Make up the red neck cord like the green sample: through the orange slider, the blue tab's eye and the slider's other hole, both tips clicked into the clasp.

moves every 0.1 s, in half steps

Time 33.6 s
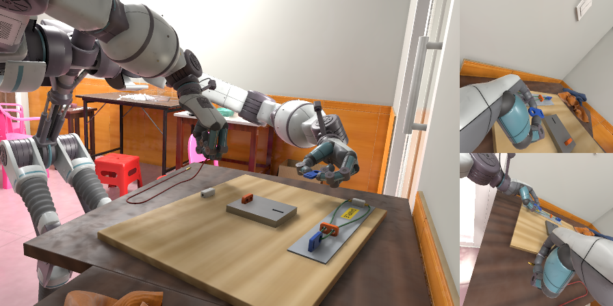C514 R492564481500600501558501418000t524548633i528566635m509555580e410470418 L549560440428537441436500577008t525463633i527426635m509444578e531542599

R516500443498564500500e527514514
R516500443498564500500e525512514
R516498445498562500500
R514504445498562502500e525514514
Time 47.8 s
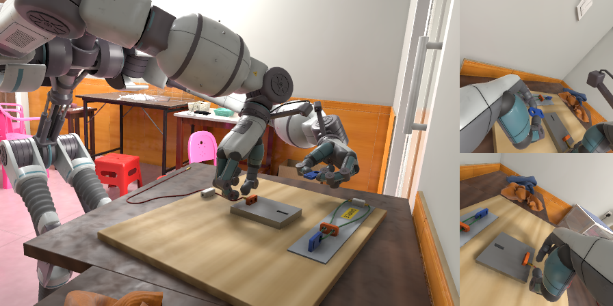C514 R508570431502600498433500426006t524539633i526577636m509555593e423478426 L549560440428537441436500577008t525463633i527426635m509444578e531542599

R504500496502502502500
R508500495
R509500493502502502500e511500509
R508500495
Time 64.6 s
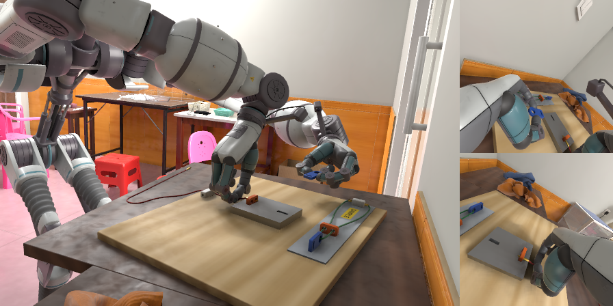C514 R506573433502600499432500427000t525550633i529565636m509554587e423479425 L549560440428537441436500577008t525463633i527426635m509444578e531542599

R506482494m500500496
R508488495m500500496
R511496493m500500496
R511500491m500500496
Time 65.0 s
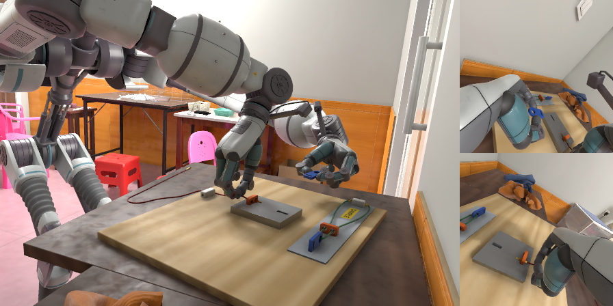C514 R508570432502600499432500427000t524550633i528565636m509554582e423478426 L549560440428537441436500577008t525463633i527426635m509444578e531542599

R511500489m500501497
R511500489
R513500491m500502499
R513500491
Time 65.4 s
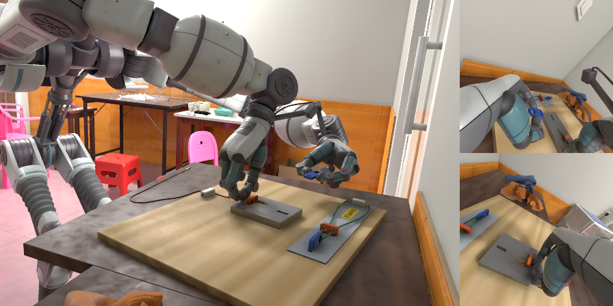C514 R510570430501600499432500427000t524550633i528565636m509556579e425479426 L549560440428537441436500577008t525463633i527426635m509444578e531542599

R508500495
hold
hold
hold
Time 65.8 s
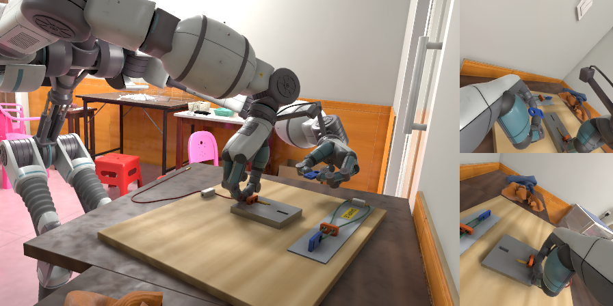C514 R511570429501600499432500427000t524550633i528565636m509556579e425479427 L549560440428537441436500577008t525463633i527426635m509444578e531542599

hold
hold
Rt500505498i501495497
Rt500500498i500501498m500499505
Rt500493499i499508499m500500507
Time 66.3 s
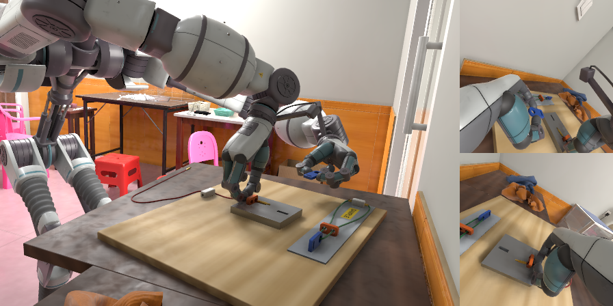C514 R511570429502600499432500427000t524550633i528566636m509556579e425479427 L549560440428537441436500577008t525463633i527426635m509444578e531542599

Rt500489500i499512500m500498510
Rm500500506
Rm500500506
Rm500500504
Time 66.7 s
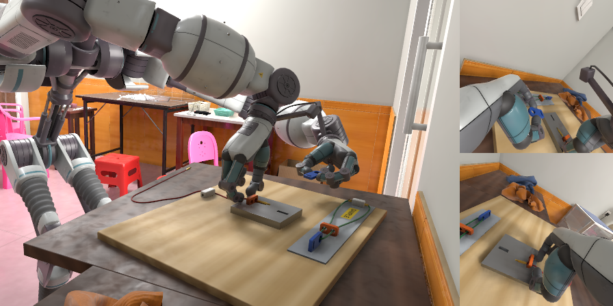C514 R511570429502600499432500427006t524539633i527578636m509555590e425479427 L549560440428537441436500577008t525463633i527426635m509444578e531542599

hold
R500494500
R498476502e498480502
R504466498
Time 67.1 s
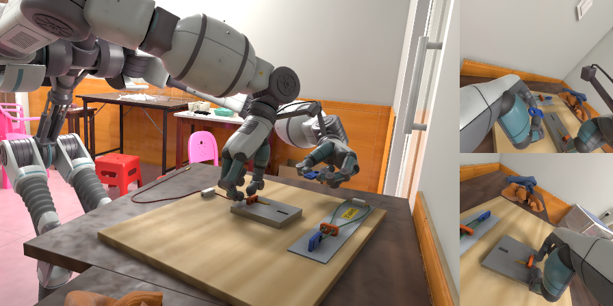C514 R511569429501600499432500427007t524539633i527578636m509554593e425478427 L550560440428537441436500577008t525463633i527426635m509444578e531542599

R521470485500502500500
R536488477502502502500
R542504471504502504500
R534516476
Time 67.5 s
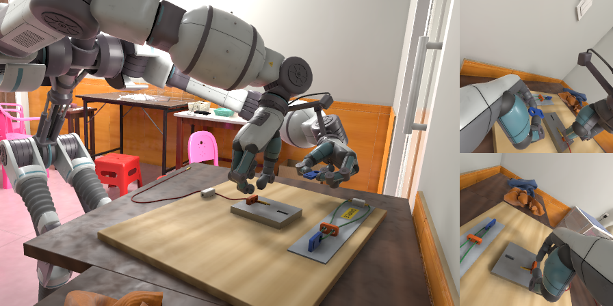C514 R517565425500600500431500428007t524539633i527578636m509554593e428478430 L549560440428537441436500577008t525463633i527426635m509444578e531542599

R517524489
R502526498
R498522502e504504502
R500514500
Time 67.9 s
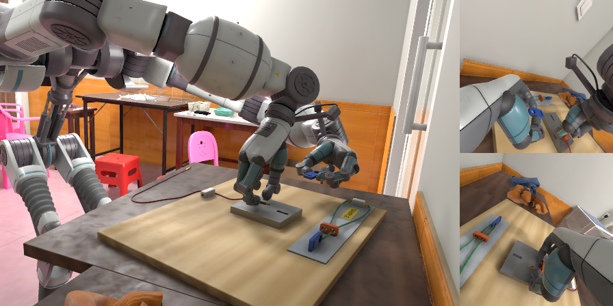C514 R518570424500600500431500428007t524539633i527578636m509554593e431482431 L549560440428537441436500577008t525463633i527426635m509444578e531542599

R502506500
hold
hold
hold
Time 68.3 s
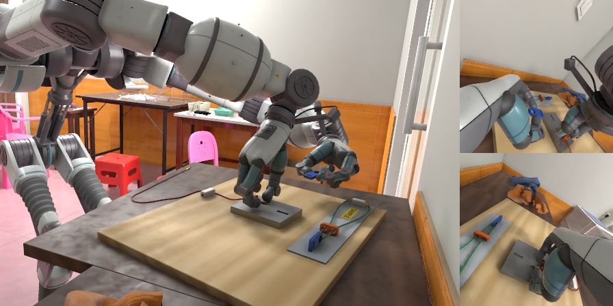C514 R519571424500600500431500428007t524539633i526578635m509554593e431482432 L549560440428537441436500577008t525463633i527426635m509444578e531542599

Ri499500500
Rt500503500i500498500
Rt500506500i500495500
Rt500505500
R500500500t500503500i501495500
Rt500502500i501495500
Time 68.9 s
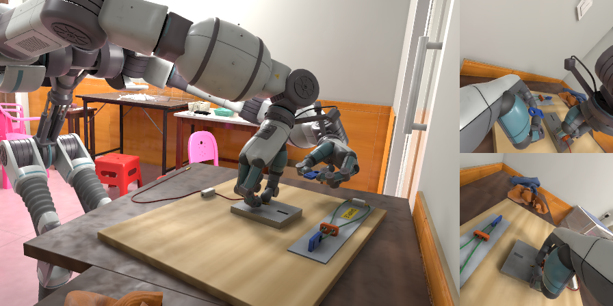C514 R519571424500600500431500428000t524544633i527573635m509554593e431482432 L549560440428537441436500577008t525463633i527426635m509444578e531542599

Rt500502500i501495500
Rt500503500i500495500
Rt500504500i500496500
Rt500504500
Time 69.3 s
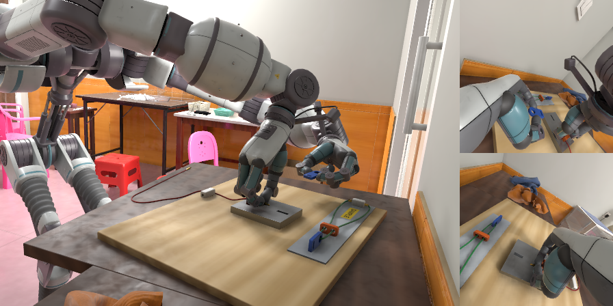C514 R519571424500600500431500428000t524547633i528566635m509554593e431482432 L549560440428537441436500577008t525463633i527426635m509444578e531542599

Rt500499500i500499500
Rt500501499i500498499m500500499
Rt501503497i501496497m500500496
Rt501505497i501495497
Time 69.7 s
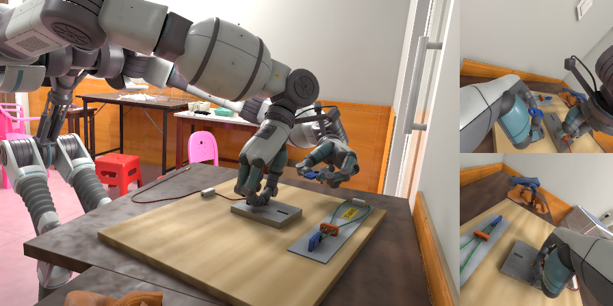C514 R519571424500600500431500428000t524547633i528566636m509554592e431482432 L549560440428537441436500577008t525463633i527426635m509444578e531542599

Rm500500496
Rm500500496
Rm500500496
Rm500500496
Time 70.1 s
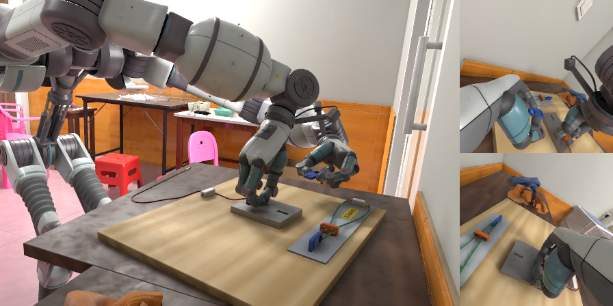C514 R519571424500600500431500428000t524547633i528566635m509555586e431482432 L549560440428537441436500577008t525463633i527426635m509444578e531542599

Rm500500496
L498500502
R504498496i501495497m500500496 L483500517500502500500
R513498491 L465500538e499490546
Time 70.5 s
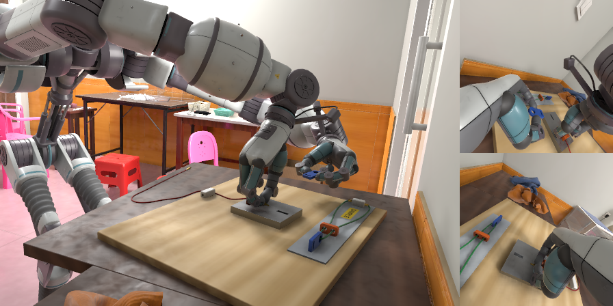C514 R519571424500600500431500428000t524547633i528566635m509555581e431482432 L548560441428537441437500578008t525463633i527426635m509444578e531542600

R528498480 L445500562500502500500e496484576
R538498473m500501499 L432500577500502500500e491482592
R545498465 L423502587e487484597
R547498465 L423500587500504500500e483482597
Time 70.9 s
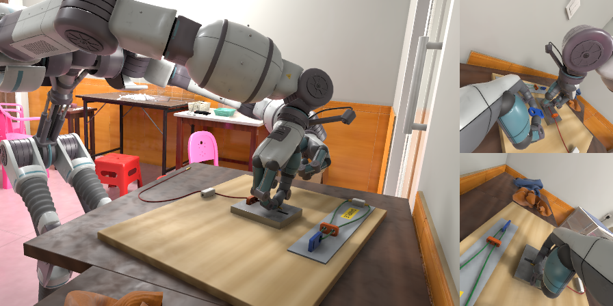C514 R526570419499600501431500428000t524547633i528566635m509555579e436485437 L535560455428538442437500578008t525463633i527426635m509444579e529538618

R543500465 L424502585e481480591
R538500471 L428502579500506502500e478482585
R523500482e517524517 L441500564
L459500545
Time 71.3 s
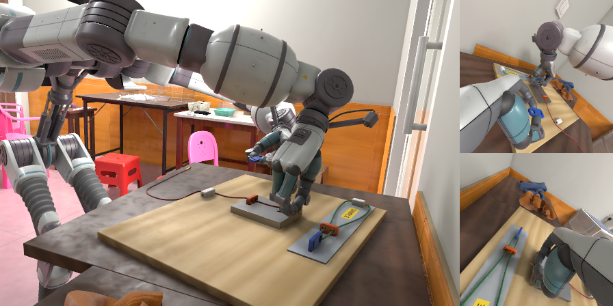C514 R533570413499600501431500428000t524547633i528566635m509556579e442490443 L521561471427537443439500579008t525463633i527426635m509444579e525534635

L478500522
hold
hold
hold
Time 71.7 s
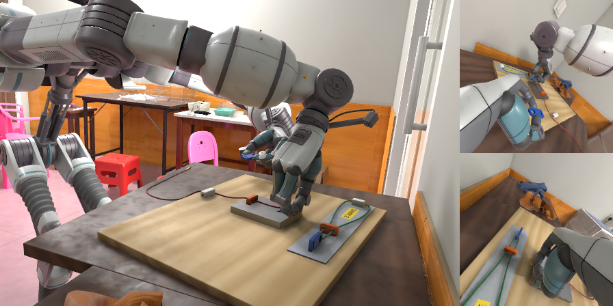C514 R533571413500600500431500428000t524547633i528566635m509556579e441491442 L518561473426537444439500580008t525463633i527426635m509444579e524533638

hold
Rt500502499i500497498
Rt500501500i500499500
Rt500499500i500501500
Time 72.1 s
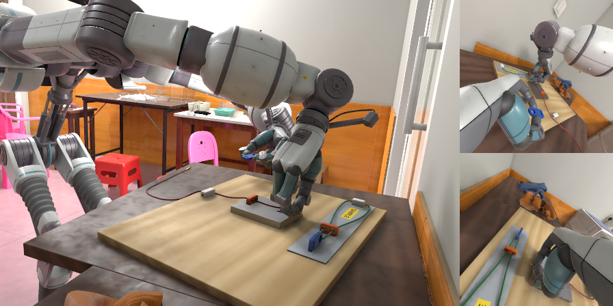C514 R533570413500600500431500428000t524547633i528566635m509556579e441491442 L518561474426537444440500580008t525463633i527426635m509444579e524533637

hold
Rt500498500i500502500
Rt500497500i499505500m500499503
Rt500493500i499508500m500499508
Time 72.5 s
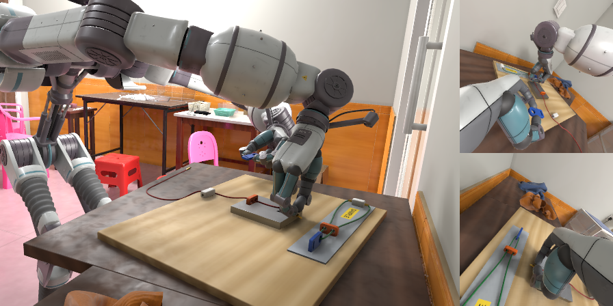C514 R533570413500600500431500428000t524544633i527570635m509555581e441491442 L518561474426537444440500580008t525463633i527426635m509444579e524533637

Rt500492500i499509500m500498509
Rt500495500m499499509
Rt500499500m499500506
Rm500501504
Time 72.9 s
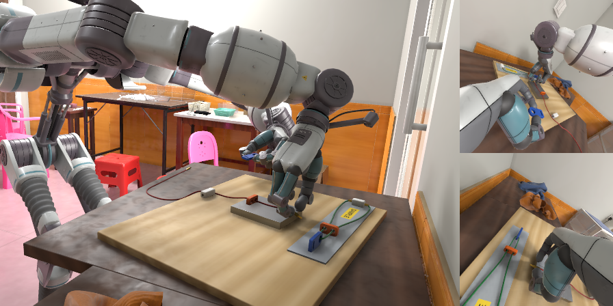C514 R533570413500600500431500428006t524539633i526578635m508554591e441491442 L518561473426537444440500580008t525463633i527426635m509444579e524533637

hold
R491500507
R475500518
R460500529
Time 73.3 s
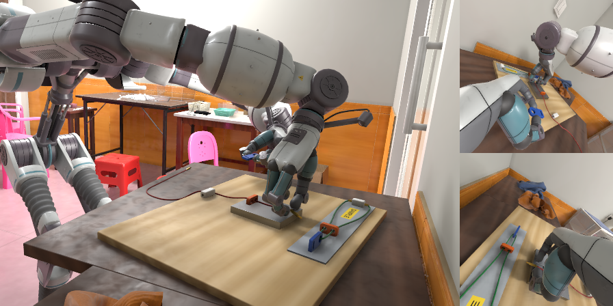C514 R531571415500600500431500428006t524539633i526578635m509554592e440489440 L519561474426537444440500580008t525463633i527426635m509444579e524533637

R449500534
R451500535e468476466
R458502529
R468502524
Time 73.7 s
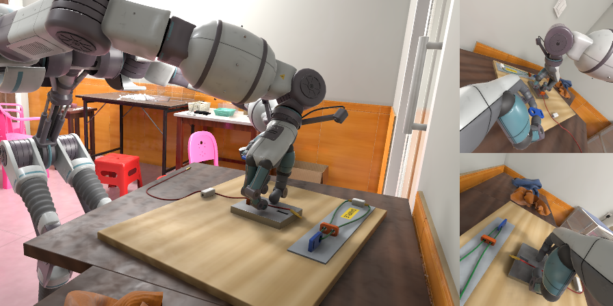C514 R521571422500600499431500428006t524539633i526578635m509554592e432485433 L518561474426537444440500580008t525463633i527426635m509444579e525533637

R479502516
R487502511
hold
hold
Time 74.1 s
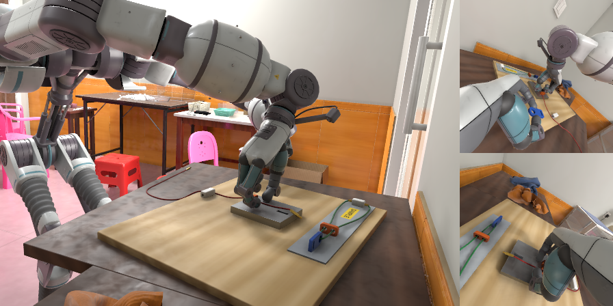C514 R519571424500600500431500428006t524539633i526578635m509554592e430484431 L518561474426537444440500580008t525463633i527426635m509444579e525533637

hold
Rt500503501i500496500
Rt500505500i500495500
Rt500504500i501495500
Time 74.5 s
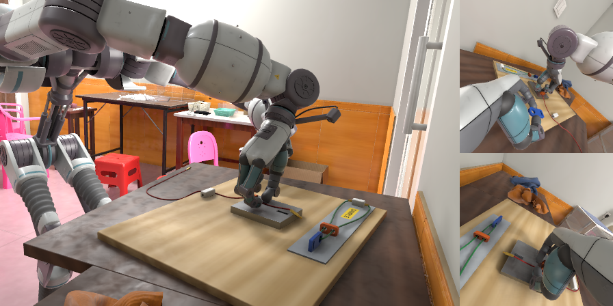C514 R519571424500600500431500428001t524543633i527574635m509554592e430484431 L518561473426537444440500580008t525463633i527426635m509444579e525533637

Rt500503500i501495500
Rt500503500i501495500
Rt500503500i500495500
Rt500504500i500495500
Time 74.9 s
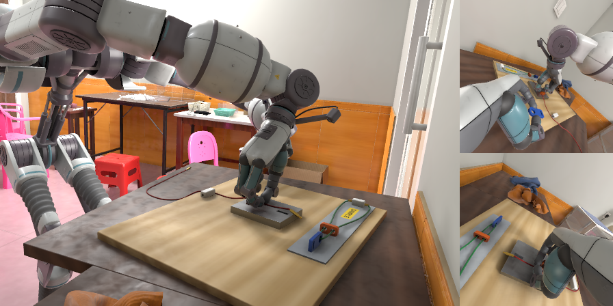C514 R519571424500600500431500428000t524546633i527567635m509554592e430484431 L518561473426537444440500580008t525463633i527426635m509444579e525533637

Rt500504500
Rt500504500
Rt500501500
Rt500502499i500497499m500500499
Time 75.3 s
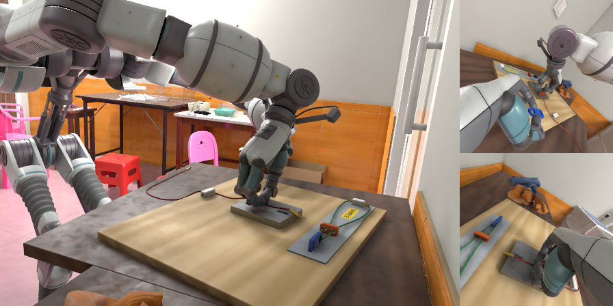C514 R519571424500600500431500428000t524548634i528566636m509554592e430484431 L518561474426537444440500580008t525463633i527426635m509444579e525533637

Rt501504498i501495498m500500496
Rt501505497i501494497
Ri501494497m500500496
Rt500505497m500500496
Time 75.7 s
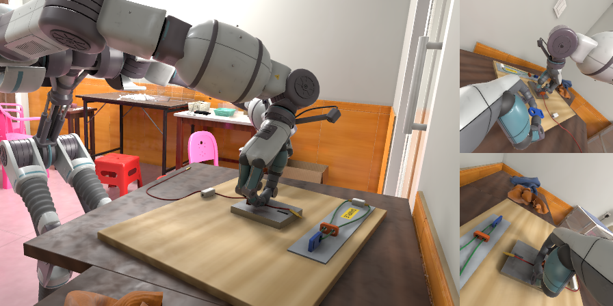C514 R519571424500600500431500428000t524549633i528564635m509554588e430484431 L518561473426537444440500580008t525463633i527426635m509444579e525533637

Rm500500496
Rm500500496
Rm500500496
R502500496m500500496
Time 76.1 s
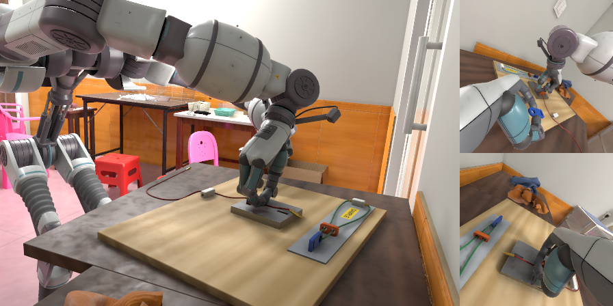C514 R519571424500600500431500428000t524549633i528564636m509555582e430484431 L518561473426537444440500580008t525463633i527426635m509444579e525533637

R509498493m500500496
R517496493500498500500m500501497
R522496496498492500500
R532496500496484502500
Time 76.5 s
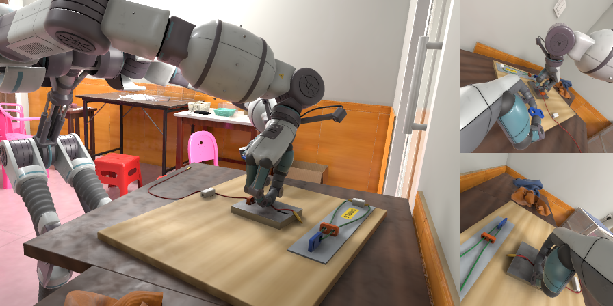C514 R522570422500600499433499425000t524549633i528564636m509556579e432485432 L518561473426537444440500580008t525463633i527426635m509444579e525533637

R546494503494474502500 Lt500495499i501506497
R557494510492464499500e526488532
R565494517490458497500e524484532
R569494521490454495500e518484527
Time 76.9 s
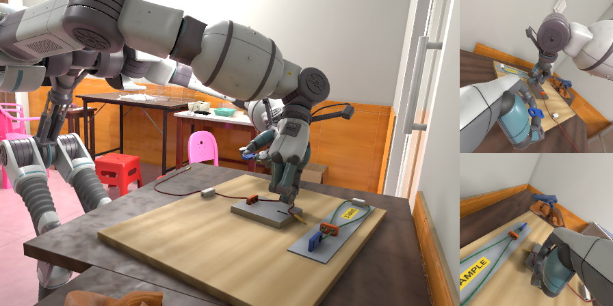C514 R534569424500600494454495411000t524549633i528564636m509556579e437483438 L518561474426537444440500580008t524463634i527426635m509444579e525533637

R572496525490450493500
R576494528491448491500
R576498530491448491500e506508506
R576496528491450491500e506518502
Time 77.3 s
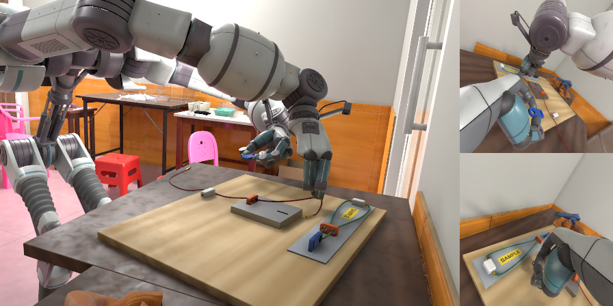C514 R550568430507599490487491401000t524549633i528564636m509556579e440483442 L518561474426537444440500580008t524463634i527426635m509444579e524533637

R574498527491450491500e500530494
R576496530491448491500e500530494 L500500500
R574498529491448491500e498526494
R576496528491448489500e500528494
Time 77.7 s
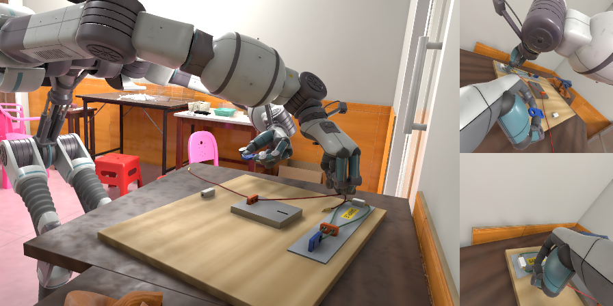C514 R565567435516598487522484404000t524549633i528564636m509556579e441489443 L518561474426537444440500580008t524463634i527426635m509444579e524533637

R576496528491448489500e498528494
R576496528491448489500e502534496
R576496528491448491500e500546496
R574496527493450491500e500562496
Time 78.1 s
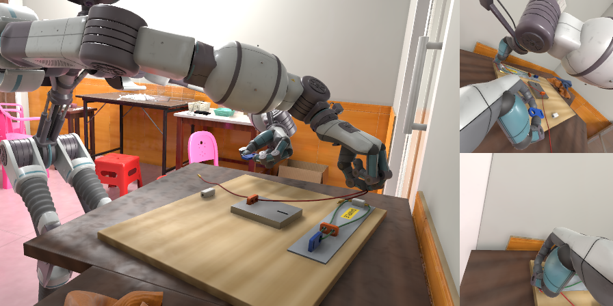C514 R579566440524596488549477416000t524549633i528564636m509556579e442495443 L518561474426537444440500580008t524463634i527426635m509444579e524533637

R572498525493450489500e498568496
R565498523493456489500e502564502
R549498518495466492500e500554504
R531498510496480494500e500538504
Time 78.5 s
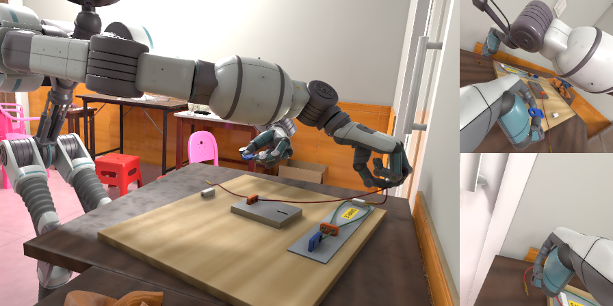C514 R593566445531595492571471436000t524549633i528564636m509556579e443508444 L518561474426537444440500580008t524463634i527426635m509444579e524533637

R514498503498490496500e498520500
hold
hold
hold
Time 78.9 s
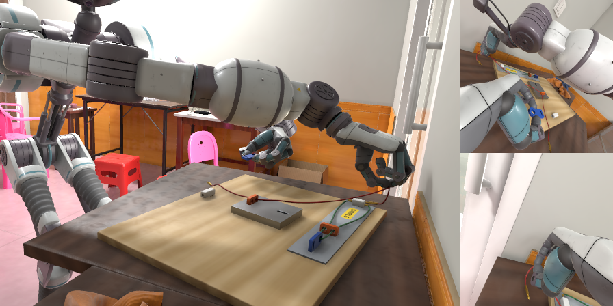C514 R594566445533594492573469438000t524549633i528564636m509556579e443510444 L518561474426537444440500580008t524463634i527426635m509444579e524533637

hold
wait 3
Lt502494498i501505498
hold
hold
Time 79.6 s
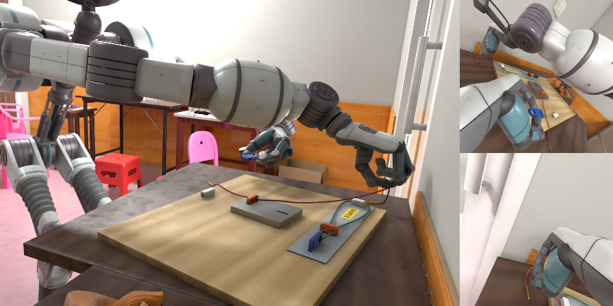C514 R594566445533594492573469438000t524549633i528564636m509556579e443510444 L518561474426537444440500580008t525463634i527426635m509444579e524533637

hold
hold
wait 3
R484486497502500502500 L499502490
R464470493502500504500 L499506480
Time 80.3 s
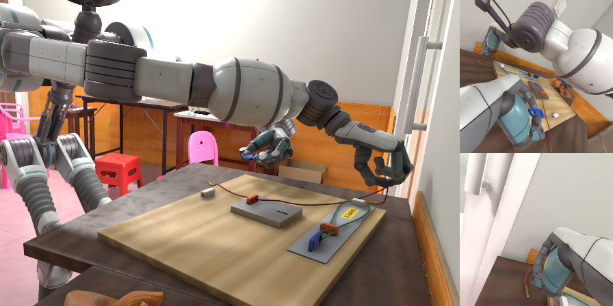C514 R592565445532594492573470438000t524549633i528564636m509556579e443510443 L519561473426537444440500580008t525463634i527426635m509444579e525533637

R445448488501498508500 L498508474
R431438489503496510500e452452440 L496508474
R425432488503496512500e446444440 L498508476
R419432490503498514500e444448444 L500508476
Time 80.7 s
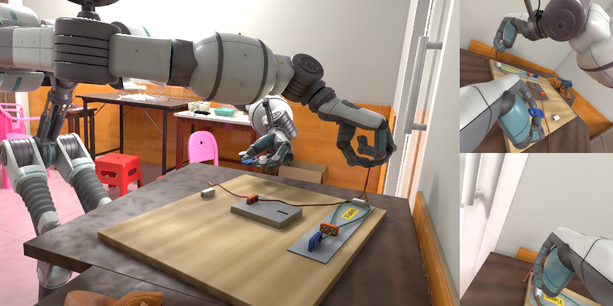C514 R578552442527596494576475439000t524549633i528564636m509556579e433501432 L518563467426537444440500580008t525463634i527426635m509444579e526535632

R416436496503498514500e447452450 L498508476
R412444504505496514500e445454452 L500506476
R407452513505496514500e445456456 L500506476
R402460519503496514500e443464458 L498508474
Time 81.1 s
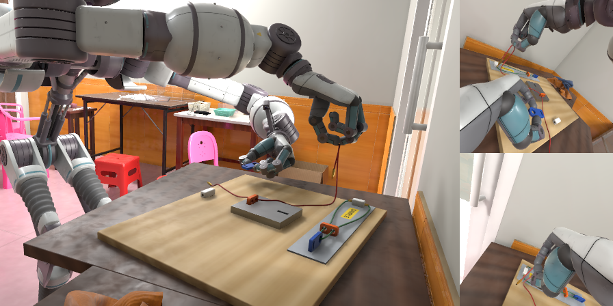C514 R560541444519598497578483440000t524549633i528564636m509556579e422492421 L518564462426537444440500580008t525463634i527426635m509444579e527537627

R402466525503496514500e445468462 L498508474
R402472527503496514500e446470466 L500508478
R402472529503498516500e448470470 L499504486
R404472529503498516500e452470474 L500500494
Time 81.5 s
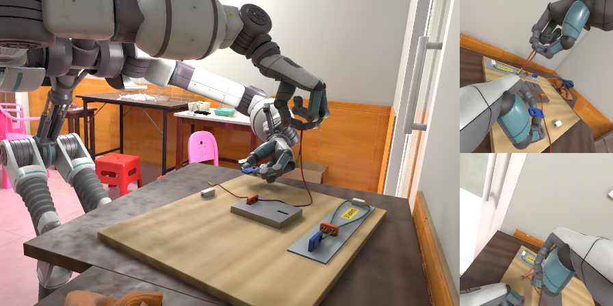C514 R539535449510599498581490442000t524549633i528564636m509556579e410486414 L518565458426537444440500580008t525463634i527426635m509444579e528538623

R410478528503498514500e457474479
R422486526503498512500e461482481
R434498525503498510500e471490486
R446510524501498510500e477494488
